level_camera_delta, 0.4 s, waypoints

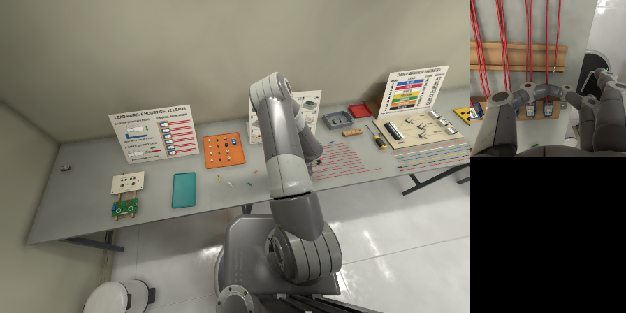R 337 957 442, 3 100 -8, 18 -8 -98, 0, tips 0 -10 159, 30 95 176, 0 8 162, -30 95 176. Base. Camera 986, 0 85 53, 100 0 0

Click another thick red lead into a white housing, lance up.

R503500500500500500500t500517487i500500500m500473479r500500500 B500500500
